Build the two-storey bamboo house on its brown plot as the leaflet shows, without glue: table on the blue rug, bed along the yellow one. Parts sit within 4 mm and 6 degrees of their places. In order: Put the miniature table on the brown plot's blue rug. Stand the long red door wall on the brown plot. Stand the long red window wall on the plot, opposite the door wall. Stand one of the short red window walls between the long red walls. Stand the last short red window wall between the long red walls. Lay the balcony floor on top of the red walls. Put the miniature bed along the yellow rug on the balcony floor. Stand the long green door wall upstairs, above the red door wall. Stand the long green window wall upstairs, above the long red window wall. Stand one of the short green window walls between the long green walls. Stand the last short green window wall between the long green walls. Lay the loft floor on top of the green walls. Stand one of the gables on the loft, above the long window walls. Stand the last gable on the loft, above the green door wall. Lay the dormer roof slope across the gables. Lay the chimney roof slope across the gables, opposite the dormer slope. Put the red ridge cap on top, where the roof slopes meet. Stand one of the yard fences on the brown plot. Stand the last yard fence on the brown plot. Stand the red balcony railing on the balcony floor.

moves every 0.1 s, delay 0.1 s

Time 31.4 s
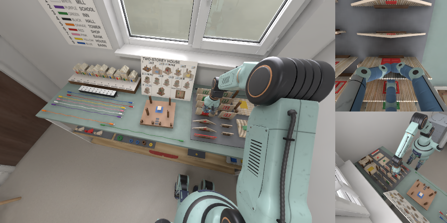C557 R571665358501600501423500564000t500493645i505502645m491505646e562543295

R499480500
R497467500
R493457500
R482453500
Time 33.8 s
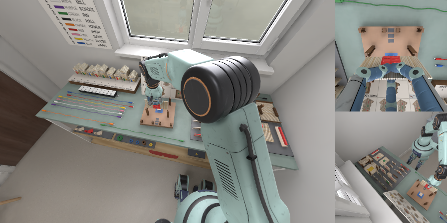C557 R483637356501600503420499561000t500493645i505502645m491505646e523538286

R501506500501501500500
R501511500502501500500
R501512500502501500500
R500510500
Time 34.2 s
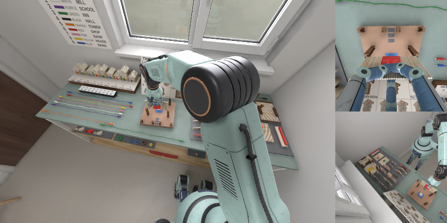C557 R483640356501600504421498561000t500493645i505502645m491505646e523539287

R500505500
hold
hold
R500510500
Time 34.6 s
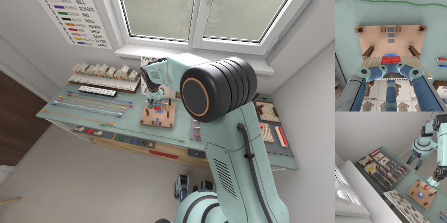C557 R483642356501600505421498562000t500493645i505502645m491505646e523539287

R500521500
R500529500
R500531500
R500529500
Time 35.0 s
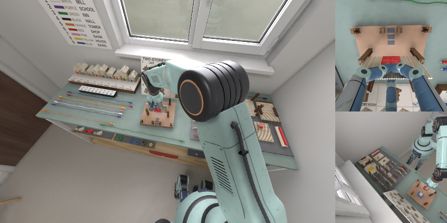C557 R483652356501600505421498562000t500493645i505502645m491505646e521544290

R500524500
R500517500
R500511500
R500506500
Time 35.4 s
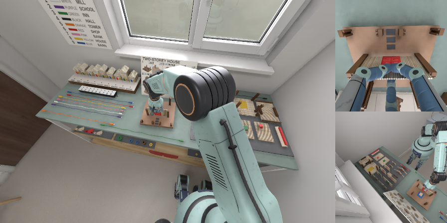C557 R483661356501600505421498562000t500493645i505502645m491505646e520548293

hold
hold
Rt500515491i481490485m520488485
Rt500505497i493496496m507496496
Rt500499500i501500500m499500500
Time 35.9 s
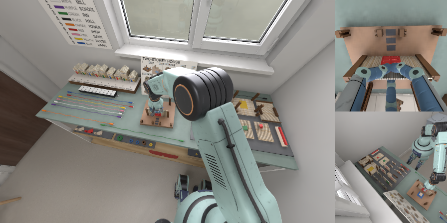C557 R483662356501600505421498562000t500493645i506502645m490506646e520549293

Rt500497500i503501500m498501500
Rt500495500i504502500m497502500
Rt500492500i508506500m493504499
Rt500492501i508506501
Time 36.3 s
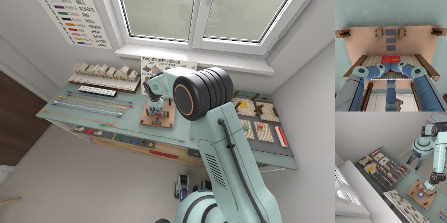C557 R483662356501600505421498562011t500487645i510505646m486508646e520549293

Rm497502500
R500498500
R500489500
R500480500
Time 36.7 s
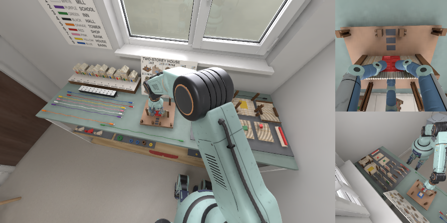C557 R483660356501600505421498562022t500481646i516509647m483510646e520548292

R502477500
R506479501
R520486504
R536492508
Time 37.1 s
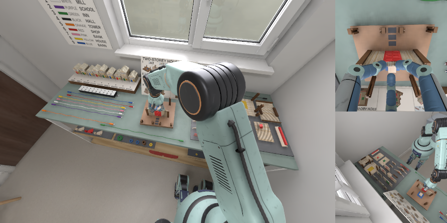C557 R487652357501600505421498562022t500481646i516509647m483510646e524542290

R549496511499501500500
R557497513
R559499513498501500500
R559500513
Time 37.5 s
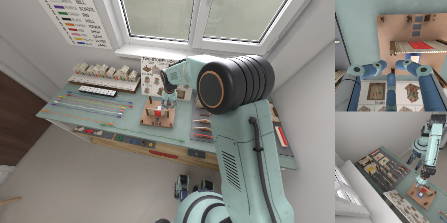C557 R511650362501600504422498563022t500481646i516509647m483510646e535540291

R559500512
R560500512499500500500
R559501513
R559501514
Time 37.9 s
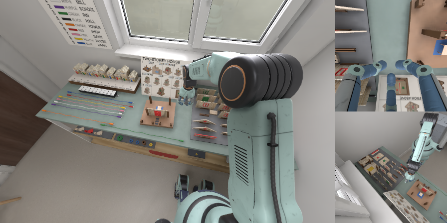C557 R536651367500600502422499563022t500481646i516509647m483510646e547541294

R560501514499501499500
R559502512
R555503512499501500500
R548505510
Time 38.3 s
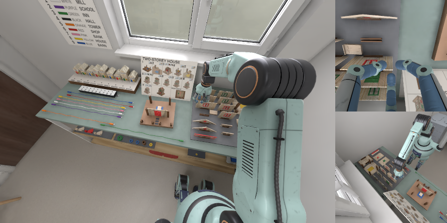C557 R562651372500600500423500564022t500481646i516509647m483510646e558545297

R536507508
R523508505
R511506502
R503502501
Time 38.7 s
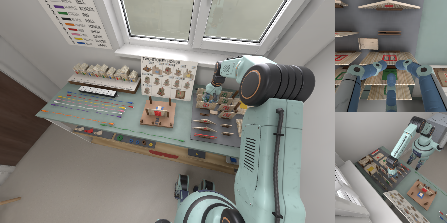C557 R573654374500600500423500564022t500481646i516509647m483510646e563550299

hold
hold
R500507500
R501514499
R501518499500500499500
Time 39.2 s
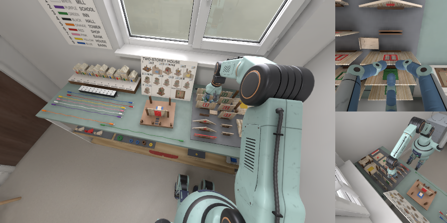C557 R573656375500600500423500564022t500481646i516509647m483510646e563551300

R500519500
R500517500
R500514500
R500508500
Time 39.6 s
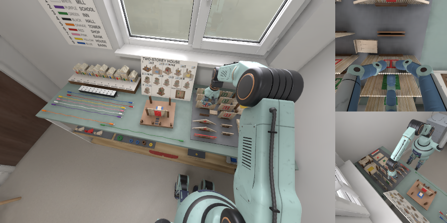C557 R574664374501600500423501564022t500481646i516509647m483510646e564555302

hold
hold
Rt500505500i496498500m504498500
hold
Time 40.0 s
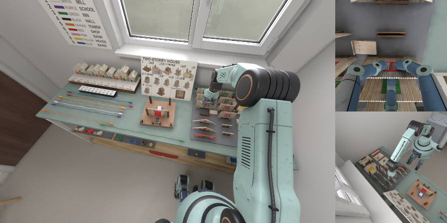C557 R574665374501600500423501564020t500483646i516509647m484510646e564555302

Rt500505500i495498500m504498500
Rt500505500i495498500m504497500
Rt500505500i495497500m504497500
Rt500505500i495497500m504497500
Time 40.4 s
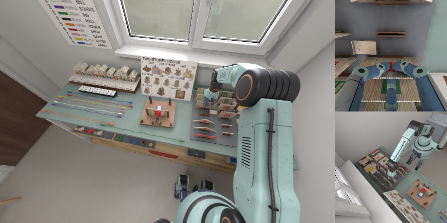C557 R574665374501600500423501564008t500489647i510506647m489507647e564555302

Rt500505500i495497500m501500500
Rt500505500i499499500
Rt500505497i493496496m508495496
Rt500512492i483491488m519489489
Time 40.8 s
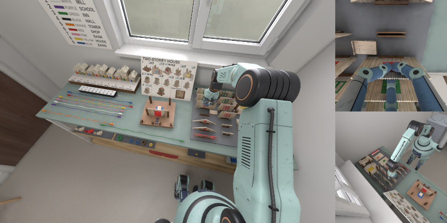C557 R574665374501600500423501564003t500493647i507504647m489507647e564555302

Rt500519486i475486479m527484480
Rt500520486i474485478m527484478
Rt500520487m527484479
hold
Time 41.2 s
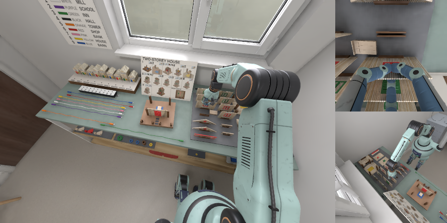C557 R574665374501600500423501564000t500494645i505503645m491506646e564555302

hold
R500491500
R499480501
R497467501
R493457501
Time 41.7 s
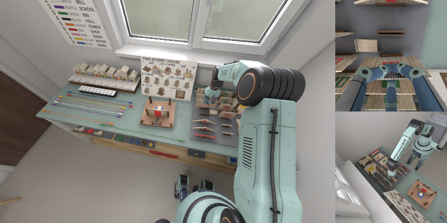C557 R573657375501600500423501564000t500494645i505503645m491506646e563551300

R482452502
R470454503
R458463504500499500500
R449474505
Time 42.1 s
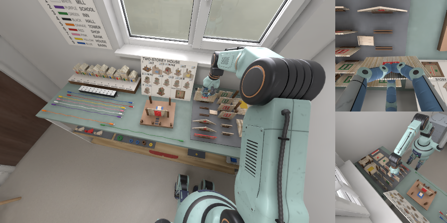C557 R561638376501600501423500563000t500494645i505503645m491506646e557542295

R443485505500499500500
R442492505
R441497505500499501500
R440500505
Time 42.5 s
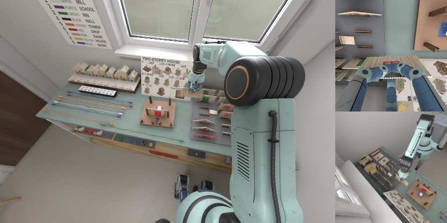C557 R536633378501600501422500563000t500494645i505502645m491506646e546543296

R440501505
R440501506501499500500m526483479
R440501506
R441501505501499501500
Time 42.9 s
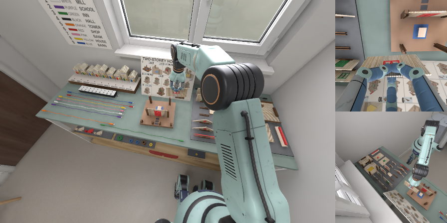C557 R510634381502600502421500562000t500494645i505502645m491506646e533551299

R446503505
R453505505
R464508503
R477509502
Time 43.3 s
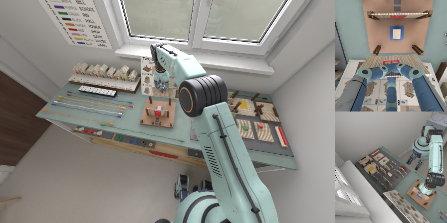C557 R489636382501600502421499561000t500494645i505502645m491506646e522562301

R489505501
R497502501
hold
hold
R502502501501502500500
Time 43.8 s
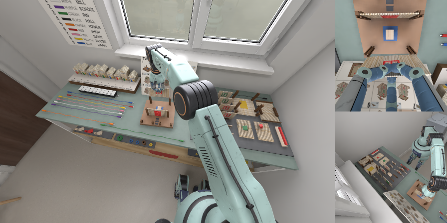C557 R486637383501600502421499561000t500494645i505502645m491506646e520565302

R503506501501504500500
R502508500501503500500
R501508500
R500505500
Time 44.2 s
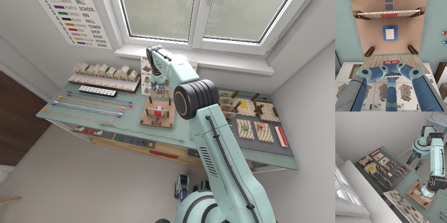C557 R487640383501600504423498564000t500494645i505502645m491506646e521564302

hold
hold
hold
R500510500
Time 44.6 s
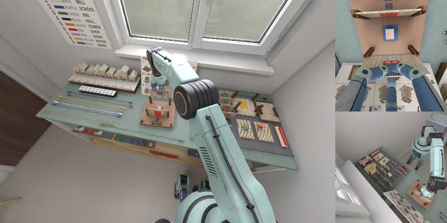C557 R487641383501600504423498564000t500494645i505502645m491506646e521565302

R500521500
R500529501
R500531500
R500530500
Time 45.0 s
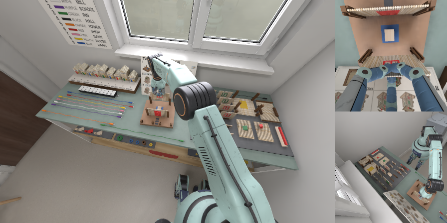C557 R487652383501600503423498564000t500494645i505502645m491506646e520569303

R500524500
R500517500
R500511500
hold
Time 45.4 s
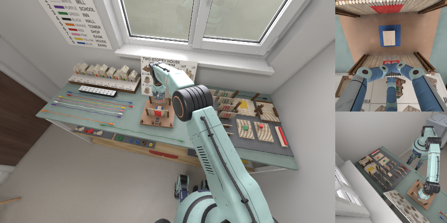C557 R487660383501600504423498564000t500494645i505502645m491506646e520573305

hold
R500500500
R500500500500500499500
hold
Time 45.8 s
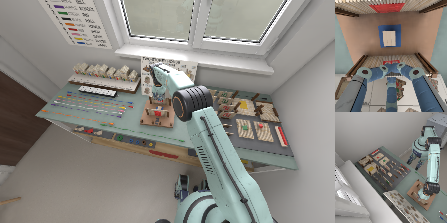C557 R487660383501600504423499564000t500494645i505502645m491506646e520573305

hold
Rt500515491i480489486m521487486
Rt500505497i493496496m507495496
Rt500499500i501500500m499500500
Rt500497500i503502500m498501500
Rt500496499i504503499m496502499
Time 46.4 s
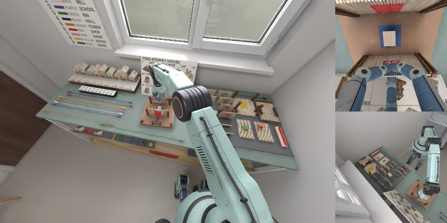C557 R487660383502600504423499564004t500491646i508503646m489508647e520573305

Rt500491500i508505500m492504499
Rt500490501i508506501
Rt500493501m497501500
R500498500m500499501
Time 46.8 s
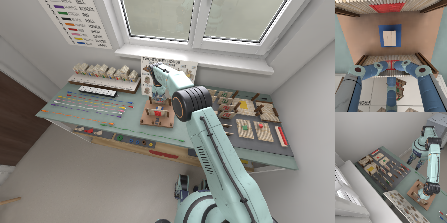C557 R487660383502600504423499564022t500481646i516509646m482511646e520573305

R500489500
R500480500
R504478498
R511482497
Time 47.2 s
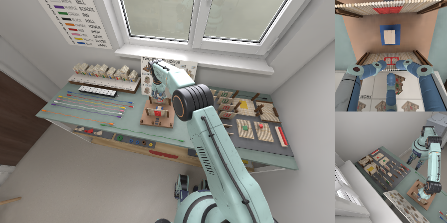C557 R488654383501600504423499564023t500481646i517510647m483510647e520569304

R527488494
R543494490
R554497486
R559498485499500500500
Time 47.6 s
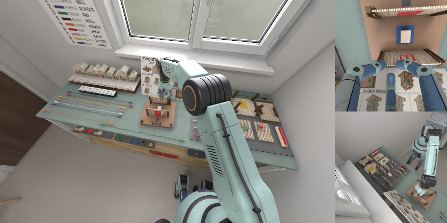C557 R504650379501600504423498564023t500481646i517510647m483510647e530555300

R561499485
R561500485499500500500
R561500485
R560499485499500500500
